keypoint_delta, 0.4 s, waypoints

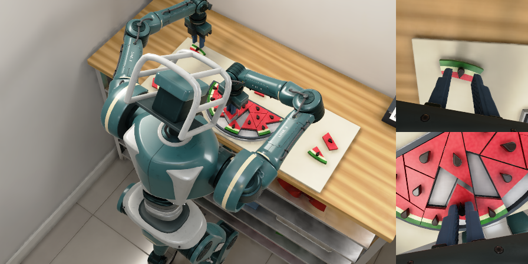R 127 1447 1037, -1 100 0, 69 1 -73, 11. L 3 1454 1387, 1 100 -1, 71 -2 -70, 30. Base. Camera 1521, 0 84 54, 100 0 0

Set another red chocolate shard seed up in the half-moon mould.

R501507500504501497498501503 L499509499499500500499499500
